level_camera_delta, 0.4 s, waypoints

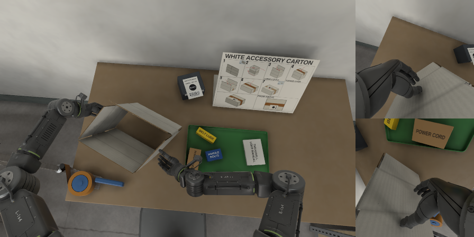R -68 882 148, -77 2 64, 1 100 -2, 71, tips 13 -3 104, 18 80 105, 3 81 105, -11 81 102, -24 81 89. L -309 892 324, 80 56 -24, 25 -67 -70, 11, tips 13 -28 104, 18 -52 105, 3 -52 105, -11 -52 102, -23 -54 92. Base. Camera 1066, 0 95 32, 100 0 0

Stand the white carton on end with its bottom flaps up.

R510524479476517522498t499503501i500500500m500500500l500499500 L547521503501517500501t500501501i500500500m500500500r500500500l500500500 B500500500
